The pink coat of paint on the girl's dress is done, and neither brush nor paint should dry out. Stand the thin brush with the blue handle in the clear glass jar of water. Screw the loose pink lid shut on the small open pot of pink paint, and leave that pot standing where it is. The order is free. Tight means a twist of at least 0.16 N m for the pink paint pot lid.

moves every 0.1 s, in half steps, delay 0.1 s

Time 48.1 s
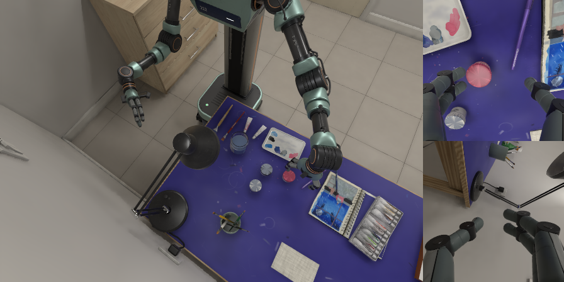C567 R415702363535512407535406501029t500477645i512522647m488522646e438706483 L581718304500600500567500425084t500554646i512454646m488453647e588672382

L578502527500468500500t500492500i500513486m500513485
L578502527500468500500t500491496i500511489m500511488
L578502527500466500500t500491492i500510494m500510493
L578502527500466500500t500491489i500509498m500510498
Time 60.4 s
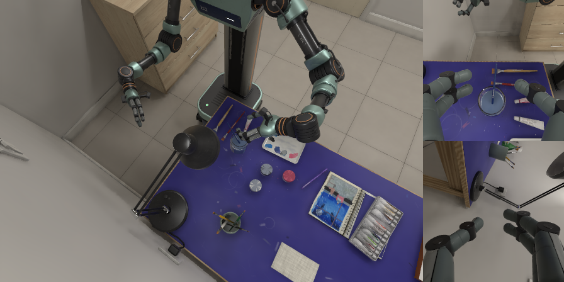C567 R415702363535512407535406501029t500477645i512522647m488522646e438706483 L524686347429560537553511584059t500539638i512462639m488462639e603672392

hold
hold
hold
hold
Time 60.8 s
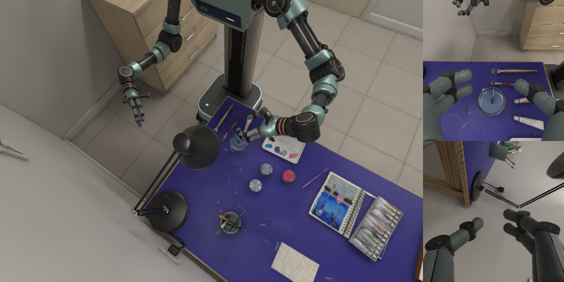C567 R415702363535512407535406501029t500477645i512522647m488522646e438706483 L524686347429560537553511584059t500539638i512462639m488462639e603672392

hold
hold
hold
hold
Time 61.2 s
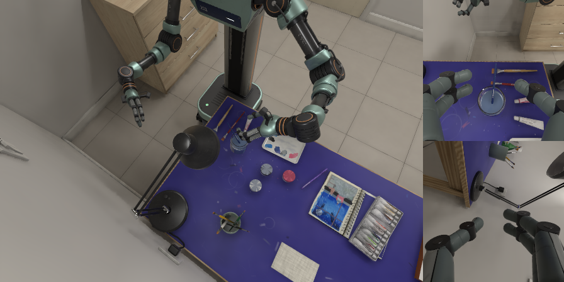C567 R415702363535512407535406501029t500477645i512522647m488522646e438706483 L524686347429560537553511584059t500539638i512462639m488462639e603672392

done
